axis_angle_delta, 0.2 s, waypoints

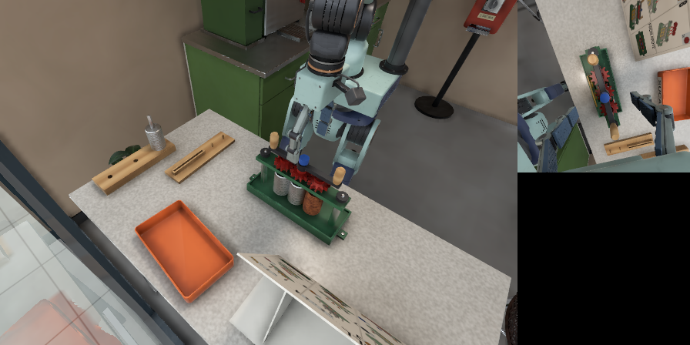R 400 97 245, 1 0 -100, 100 -6 1, 112. Base. Camera 857 280 671, -55 -38 -75, -60 80 2

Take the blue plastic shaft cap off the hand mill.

position: 0.1 0.0 -3.0; rotation: 0.13 0.91 -0.38 0.1; gripper: 7.9
base: 0.0 0.0 0.0
